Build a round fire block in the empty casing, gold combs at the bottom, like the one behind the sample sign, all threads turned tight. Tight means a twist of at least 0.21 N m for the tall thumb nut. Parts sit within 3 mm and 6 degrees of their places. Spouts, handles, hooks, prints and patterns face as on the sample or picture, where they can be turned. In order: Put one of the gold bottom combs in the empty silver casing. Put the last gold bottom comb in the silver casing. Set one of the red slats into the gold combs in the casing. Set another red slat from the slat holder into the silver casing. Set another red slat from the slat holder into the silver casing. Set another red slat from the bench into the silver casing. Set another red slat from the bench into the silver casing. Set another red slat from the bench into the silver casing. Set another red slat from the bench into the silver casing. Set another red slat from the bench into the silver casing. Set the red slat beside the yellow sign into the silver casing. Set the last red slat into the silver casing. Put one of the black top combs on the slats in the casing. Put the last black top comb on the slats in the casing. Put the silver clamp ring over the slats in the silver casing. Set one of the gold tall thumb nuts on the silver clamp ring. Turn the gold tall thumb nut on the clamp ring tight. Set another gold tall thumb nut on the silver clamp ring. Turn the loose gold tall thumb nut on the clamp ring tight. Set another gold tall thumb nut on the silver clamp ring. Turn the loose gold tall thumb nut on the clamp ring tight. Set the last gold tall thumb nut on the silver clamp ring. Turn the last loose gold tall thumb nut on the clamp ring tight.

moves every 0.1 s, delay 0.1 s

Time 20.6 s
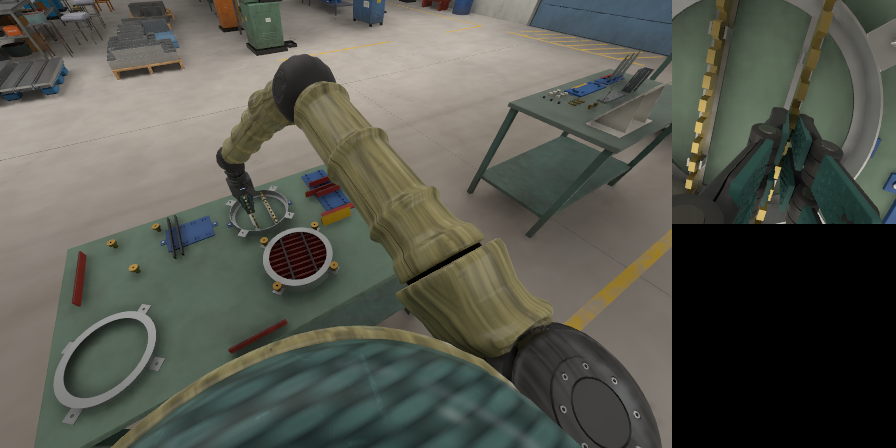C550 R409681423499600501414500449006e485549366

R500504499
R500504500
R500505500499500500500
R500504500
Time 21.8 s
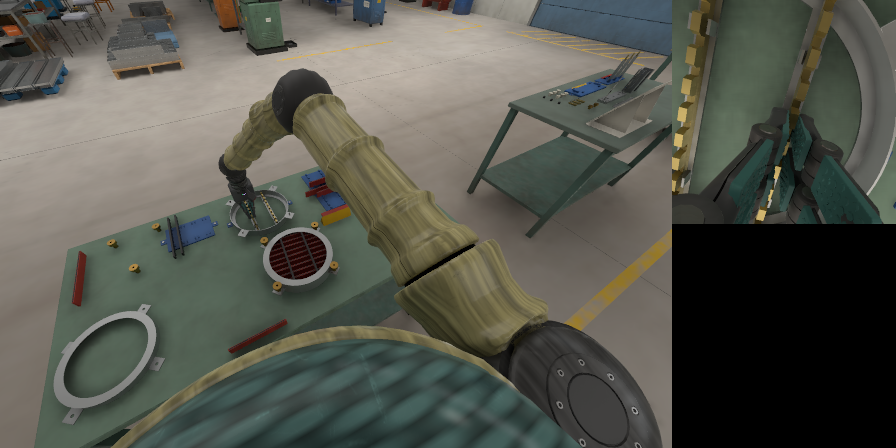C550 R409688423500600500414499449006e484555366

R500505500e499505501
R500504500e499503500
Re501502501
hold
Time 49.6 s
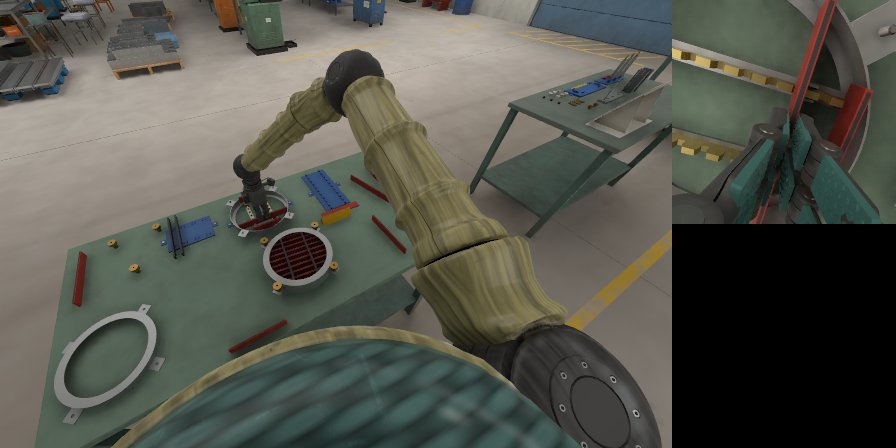C550 R424684416500600500551500414005e507550376

hold
R500500500500500500510
R500500500500500500504
R500497500
R500490500
R503482500500501500500
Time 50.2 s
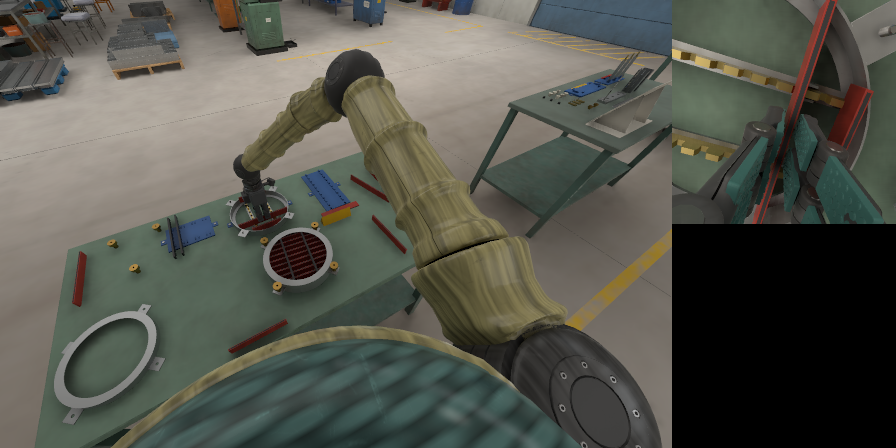C550 R424684416500600500551500414010e508549376

R509476502500503500500e513484500
R521480506500506500532e521483501
R537490511500511500500e528484503
R548499513500514500500e532487504
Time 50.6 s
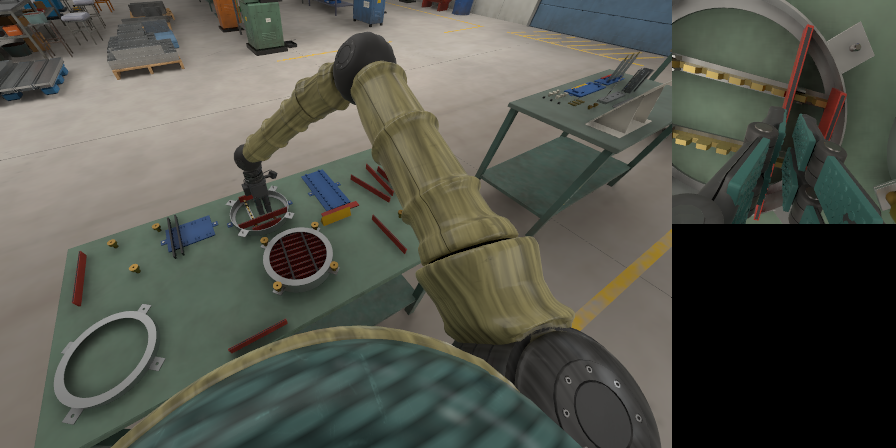C550 R429675418500600500547501412011e513542376

R550500514500515500500e532489504
R549500514500515500500
R548499514500514500500
R549500514499514499500
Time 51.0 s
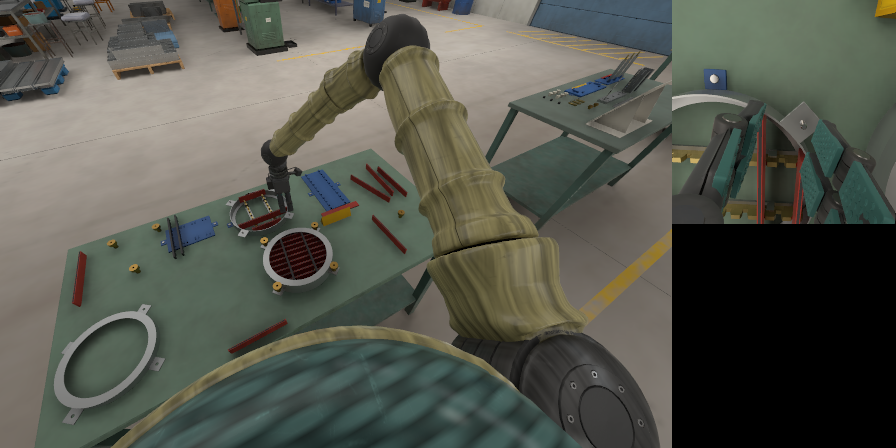C550 R452675425499600501524501403042e530536378

R550499515500515499500
R550500514500515500500e532494500
R548500513500514500500e533497500
R549499514500514499500e531496499
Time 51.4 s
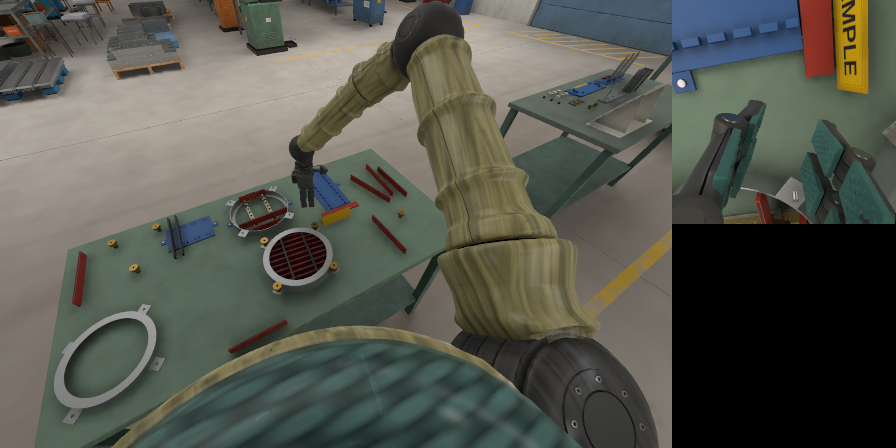C550 R471675431499600501504501400042e541533378

R549499514500515499500
R549500514500515500500
R548500514500514500500
R549499514500515500500
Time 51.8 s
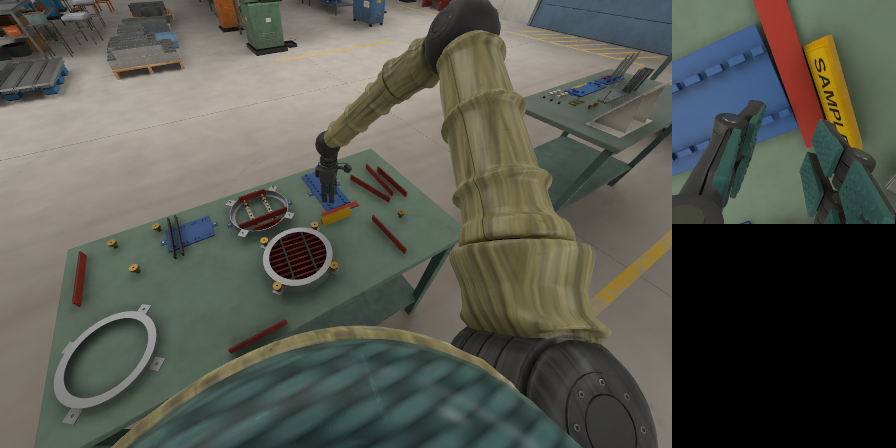C550 R493675437499600501482500402042e554532378

R549500514500514499500e528501497
R549500514500514499500
R548499513500515500500
R549499514500515500500
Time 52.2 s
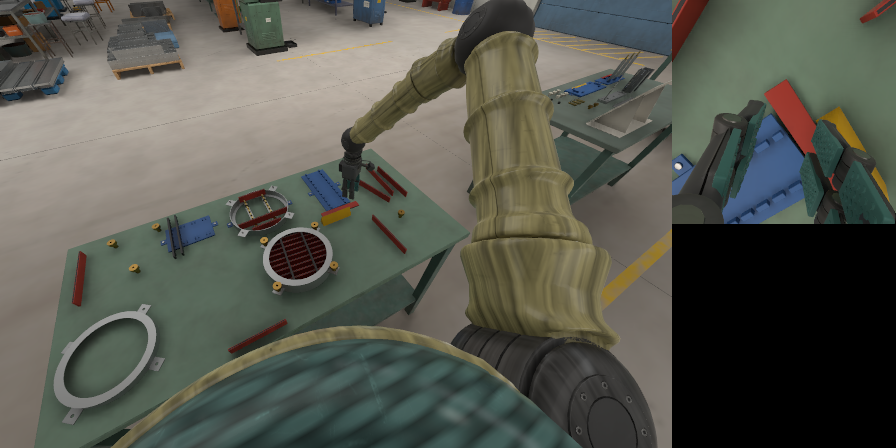C550 R515675444499600500461500408042e567532376

R548499514500514499500
R547500513500514499500e524505496
R544500513500513500500
R538500510500511500500
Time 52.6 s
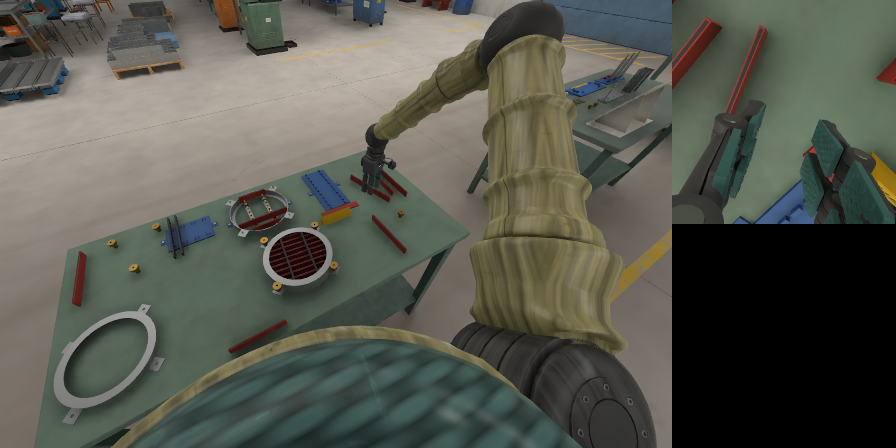C550 R536675450499600500441500419042e578533375

R526499507500508499500
R514499504501505499500
R504499501
hold
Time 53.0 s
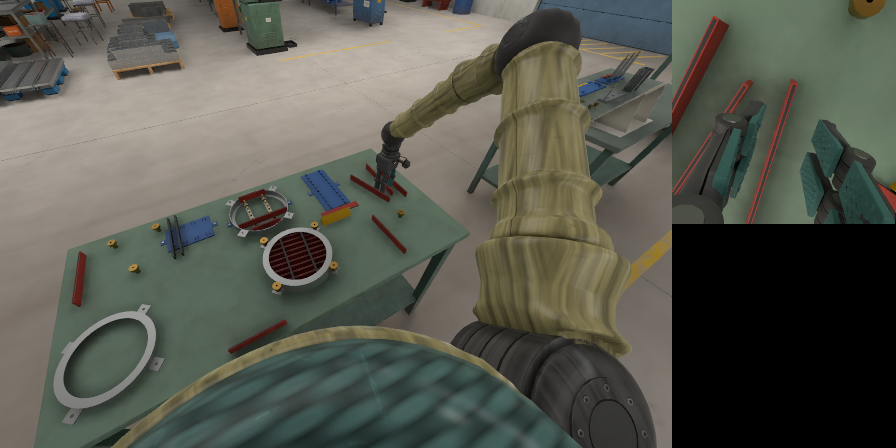C550 R549675454499600500431500428042e584535373

hold
hold
R494502505500500500480
R488504511
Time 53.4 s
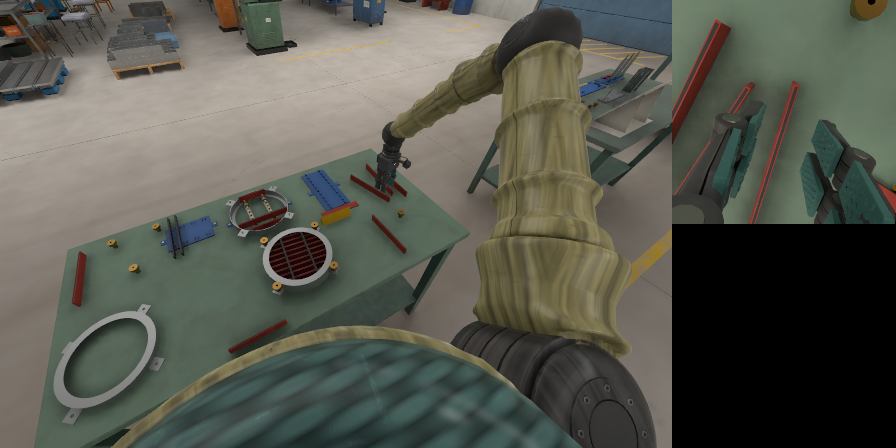C550 R549675454500600501431501428042e584535373

R482507517
R478510521
R476511522499500500500
R478511520
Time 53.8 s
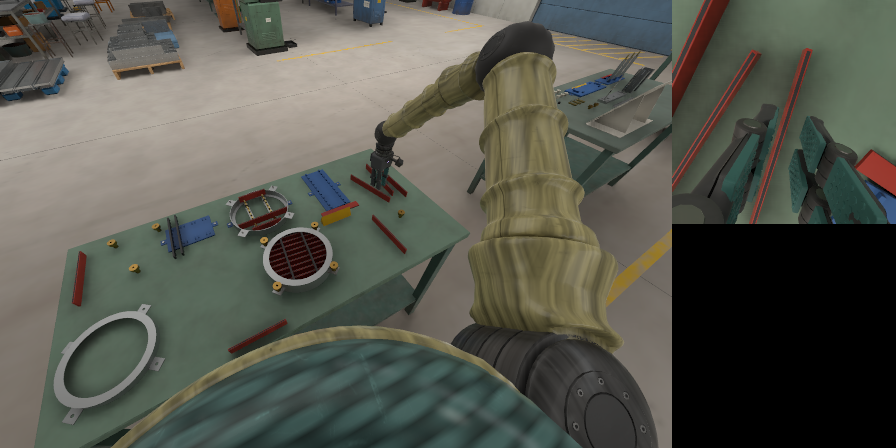C550 R542678461500600501431500428022e577541377

R486512512
R494514505
R499513500501500500500e499511503
R500510499e501508502
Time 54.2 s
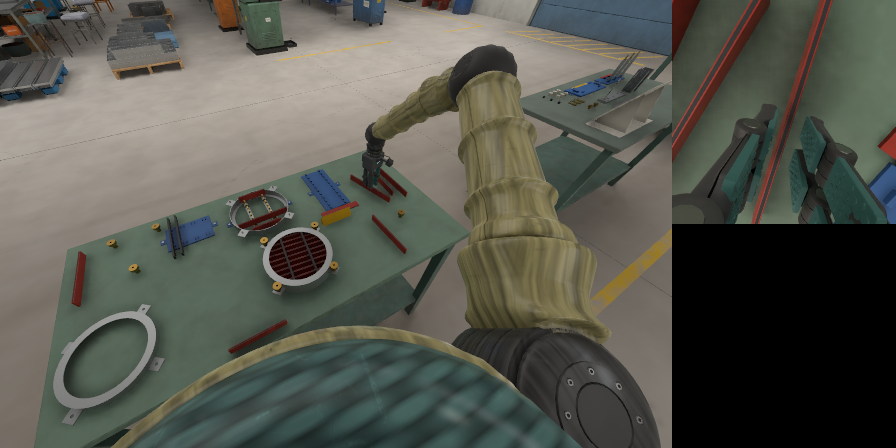C550 R535685467500600499431499428022e569551381

Re500503501
hold
hold
R500499499500500500478
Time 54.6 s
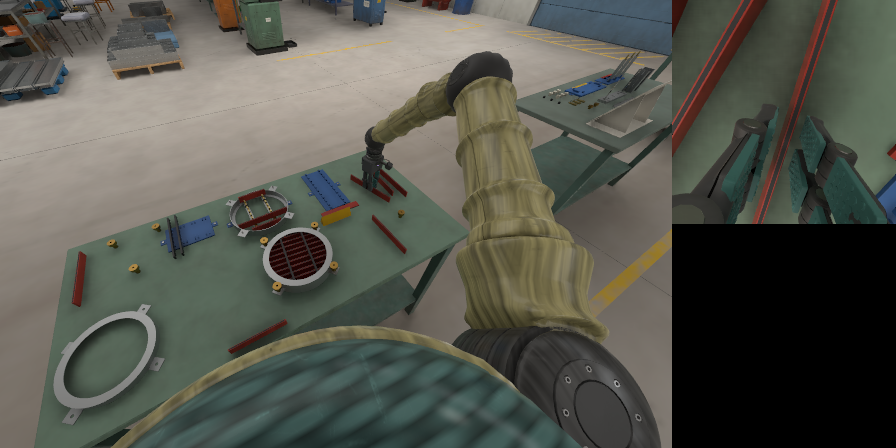C550 R535687467500600500431500428022e569551381

hold
hold
hold
hold
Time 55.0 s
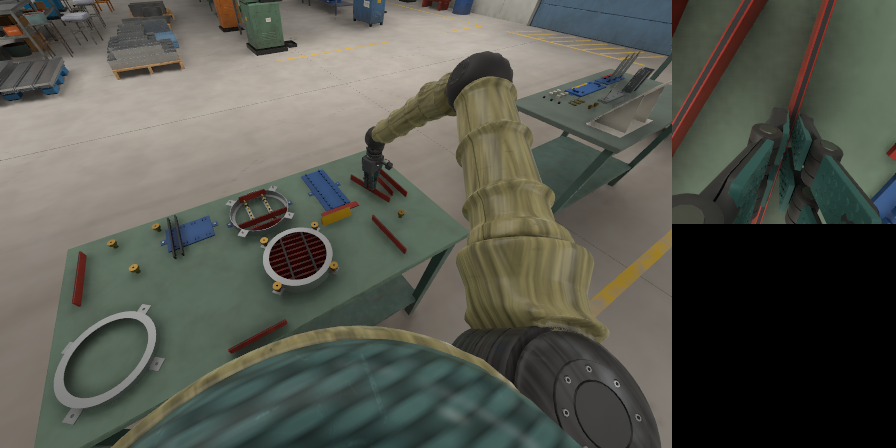C550 R535687467500600500431500428005e569551381

hold
R498493499
R495485498
R485477495
R475472491
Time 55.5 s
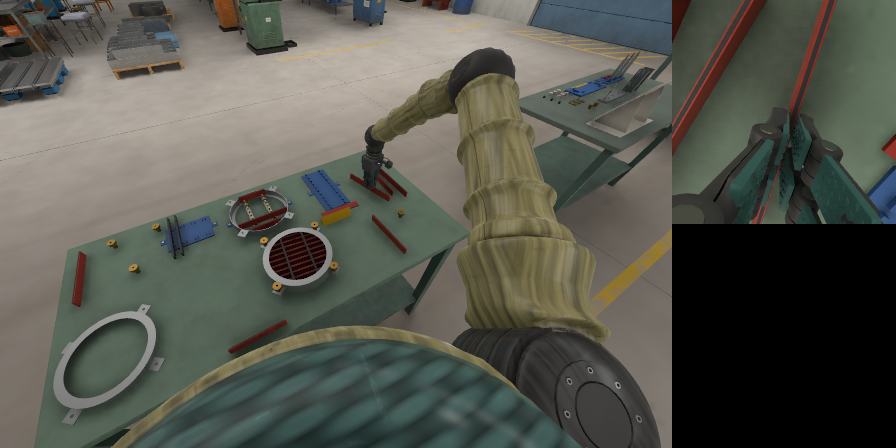C550 R535684467500600500431500428005e569549381

R465471488500498499500
R458473486500495499500e484478496
R453482485500490500500
R450492483500485500500
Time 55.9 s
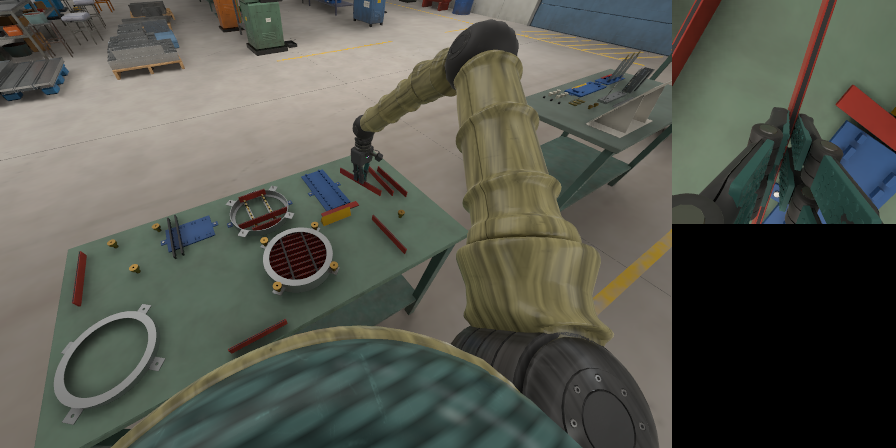C550 R518671461501600501435501424005e562537379

R448498482499482500500
R448499483499482500500
R448499482500482501500
R448499482500481501500e476501501
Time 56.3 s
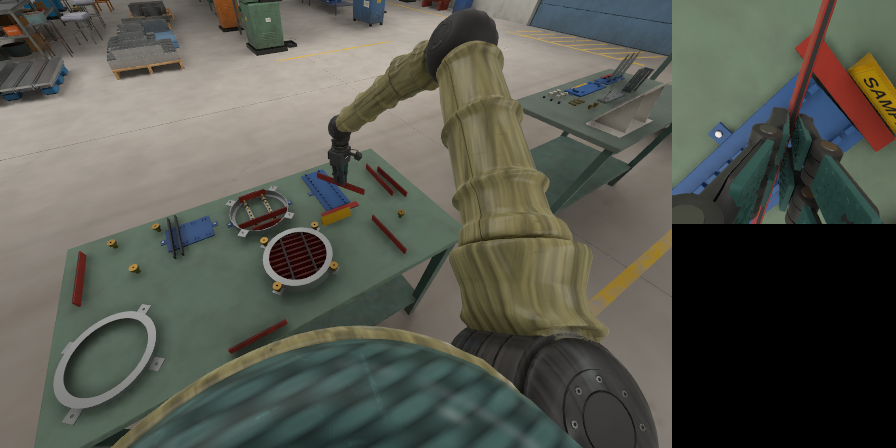C550 R499670454501600500454500411005e553536379

R449499483500481500500e476503501
R449500483500482500500e473503500
R449500483500482500500e473505500
R448499482500482501500
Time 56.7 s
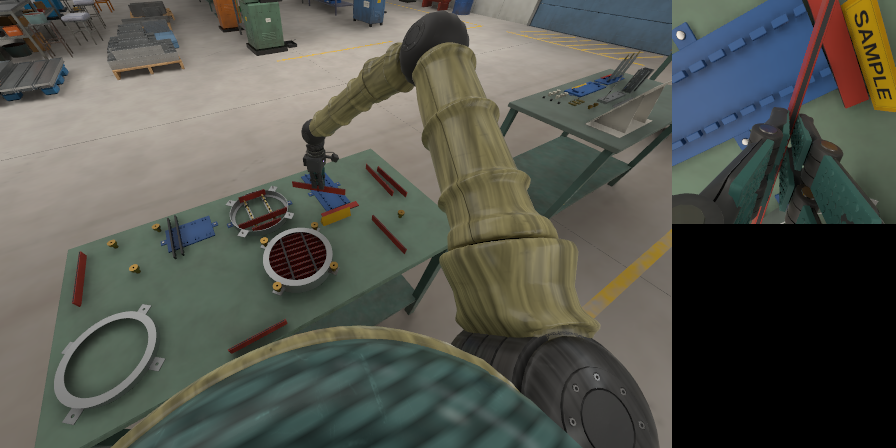C550 R473671445501600500485500401005e538537379

R448498482500482501500
R448499483500482500500
R449500483500482500500
R449500482500481500500e471511498
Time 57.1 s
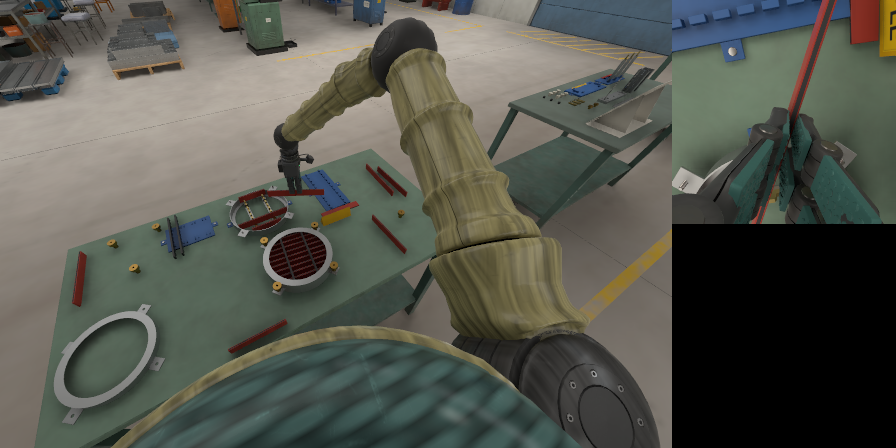C550 R453670438501600500509500400005e527539378

R449499482501481501500
R450501483501482501500
R452502485500484501500
R458507485500486500500
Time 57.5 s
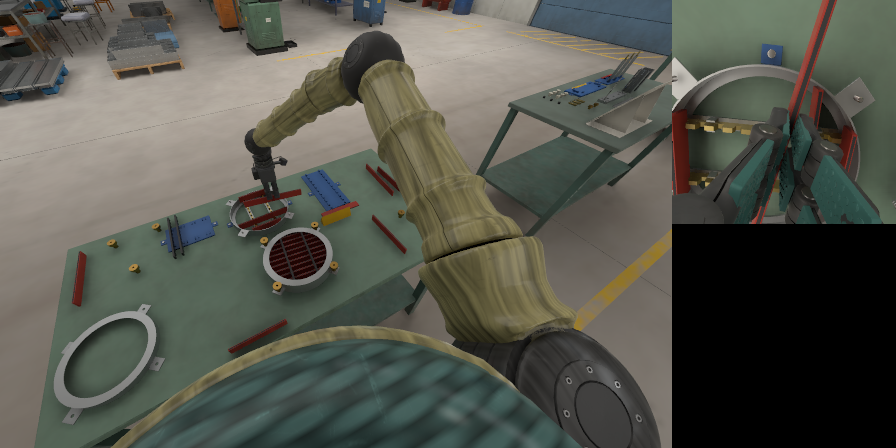C550 R428670430500600501540501408005e510545376

R473512490500490500500
R489515496
R498510499500499501500
R500503500
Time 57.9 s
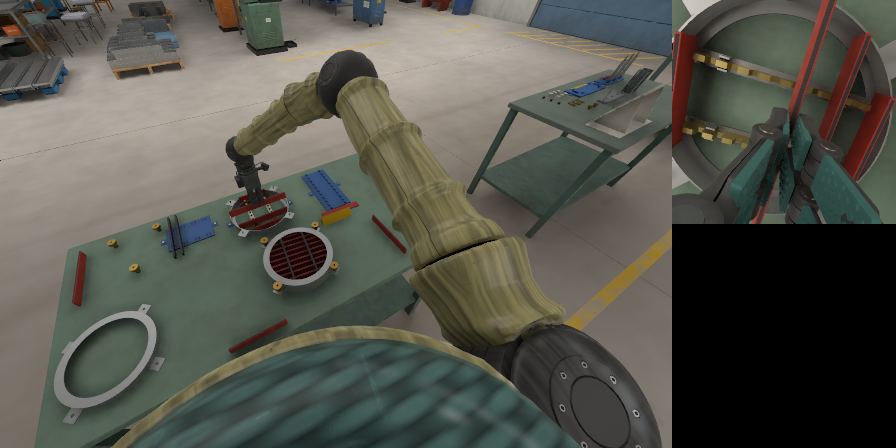C550 R419675426501600501551500414005e504550375

hold
hold
R500501500
R501503500e502504502
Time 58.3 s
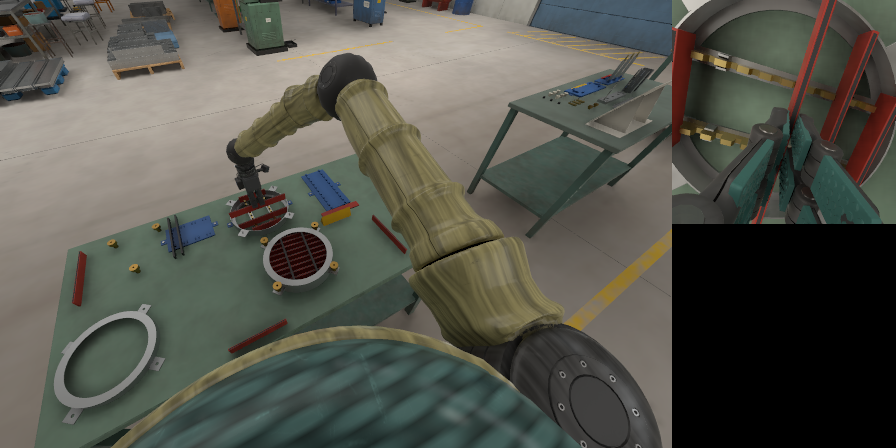C550 R418676426500600501551501414005e504551375

R500504500
R500505500
R499505499
R500505499
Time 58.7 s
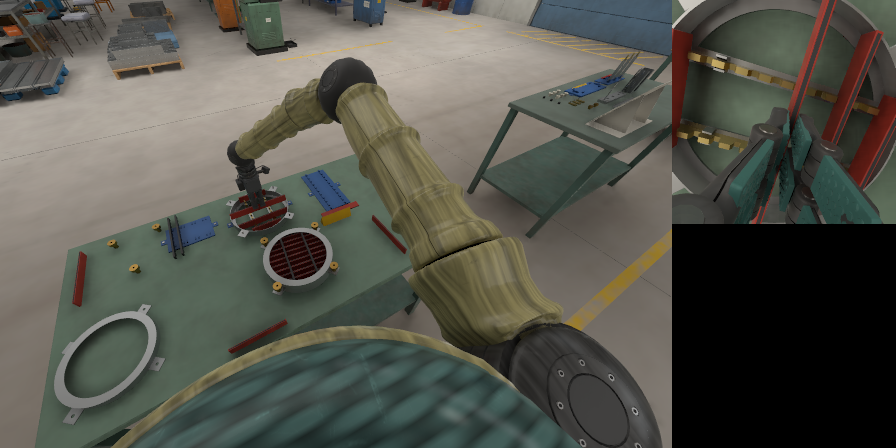C550 R418678426500600501551501414005e504553376

R500504500
R501504499
R501504498
R500505498
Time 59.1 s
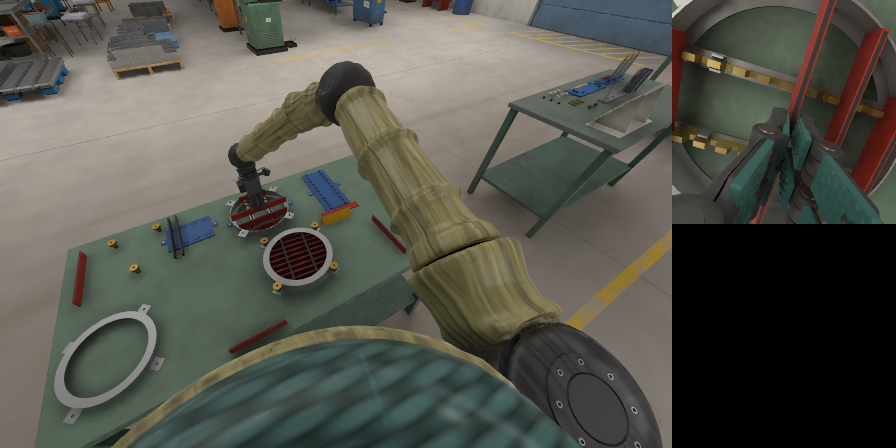C550 R418681426500600501551501414005e504554376

R500505499
R500505499
R500505500
R501505500
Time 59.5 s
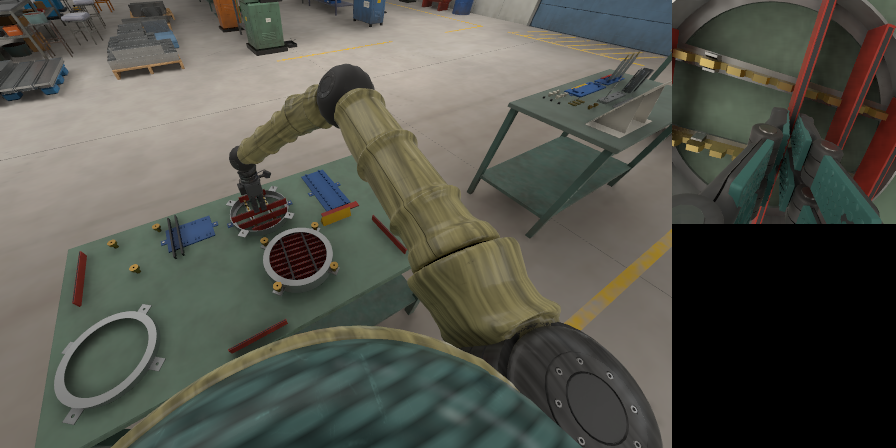C550 R418683425500600501551501414005e503556376

R501503500
R500501500
hold
hold
R500501500500500500510
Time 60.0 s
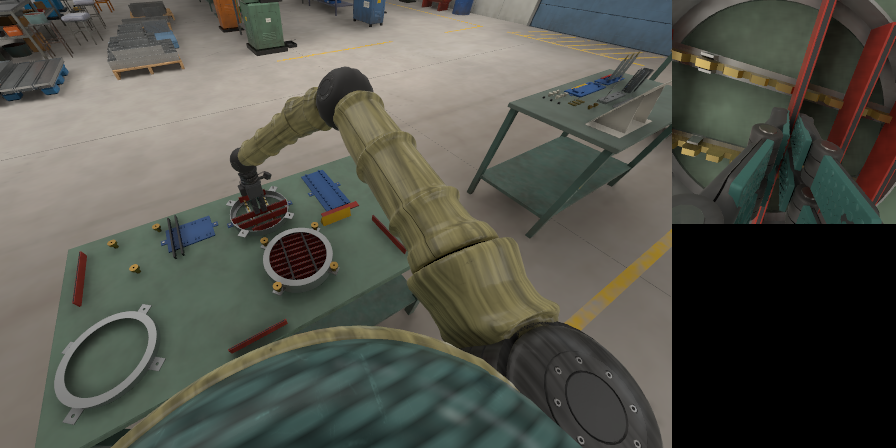C550 R419684426500600501551501414005e503556376

R500501500500500500504
R500497500
R500489500
R504481499501499500500
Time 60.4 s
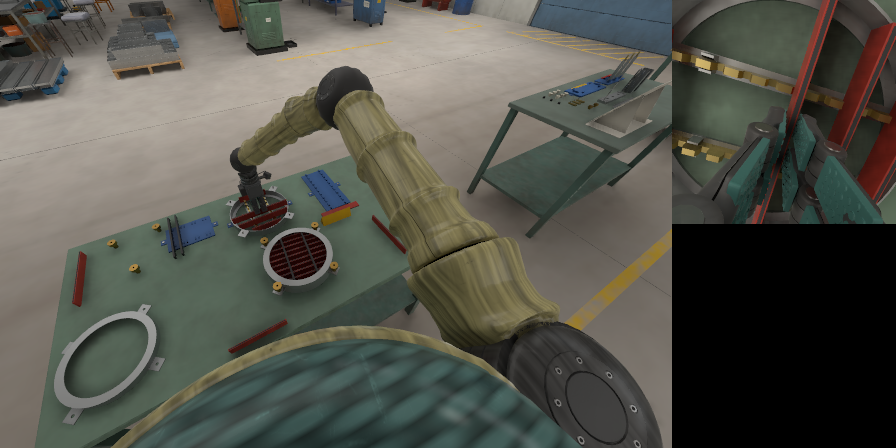C550 R419683425500600501551501414010e503556376

R511477497500496500500
R524480497500491500532e527480504
R540490495500485500500e540482507
R550498494499481500500
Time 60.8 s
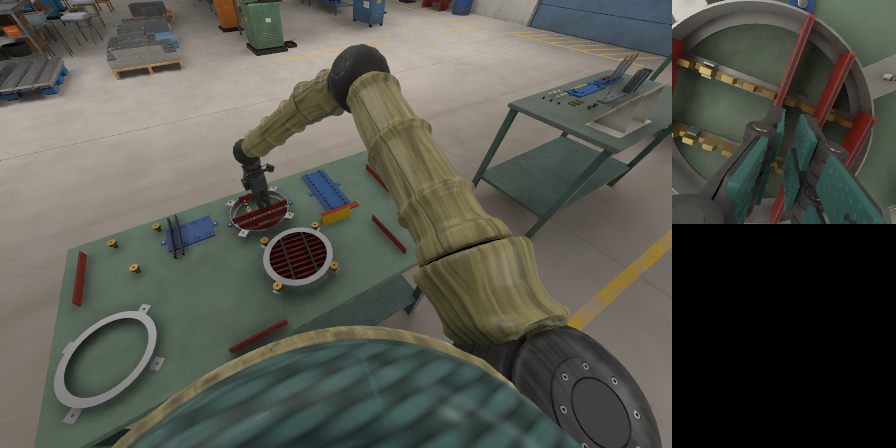C550 R427675425500600502559502419020e510548377

R552500494499480500500
R552500494499480500500
R551499493500481500500
R551499493500481499500e548493502
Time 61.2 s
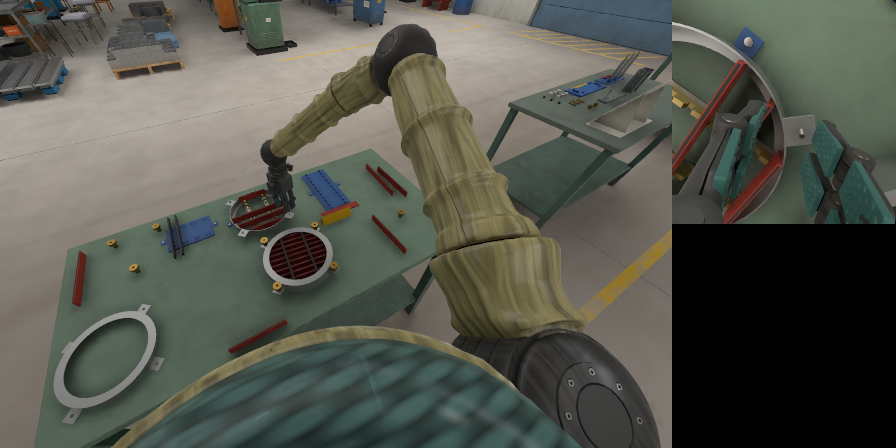C550 R450675422499600501581502441042e530541379

R552500494499480499500e549496501
R553501494499481499500e548496499
R552500493499481500500
R551499493500480500500
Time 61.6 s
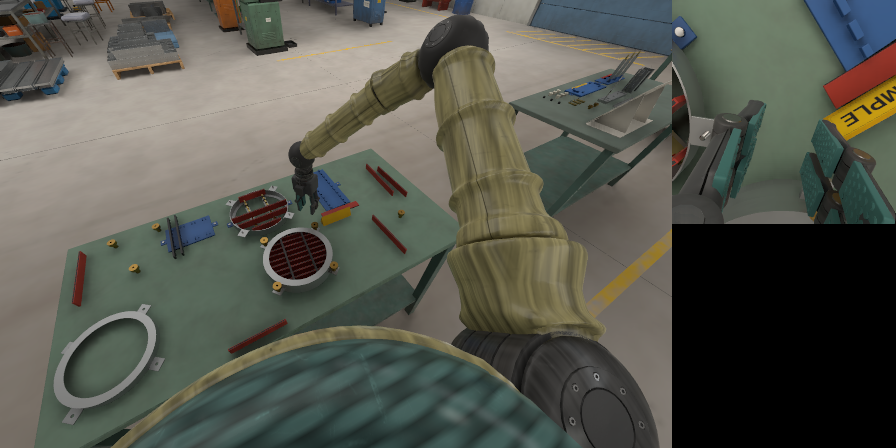C550 R476675419499600501596501471042e557537379

R551499493500480499500
R551500494500481499500e548501492
R551500494499481500500
R553500494499481500500
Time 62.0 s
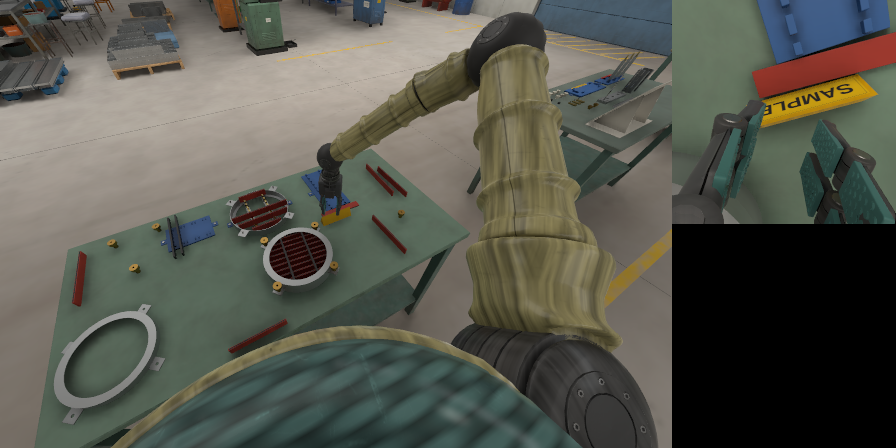C550 R499675417499600501600501501042e579537376

R552500493500481499500
R551500493500480499500e548504483
R551499493500480499500e550507481
R550500493500481499500e547507480
